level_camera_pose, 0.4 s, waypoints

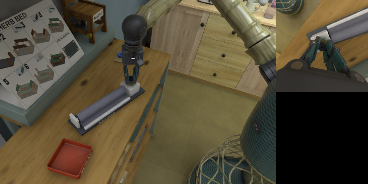R 13 590 673, 0 100 0, -99 0 -12, 21. Camera 686, 5 71 70, 100 -8 0
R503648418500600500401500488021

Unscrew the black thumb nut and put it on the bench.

R503647418500600500445500417000
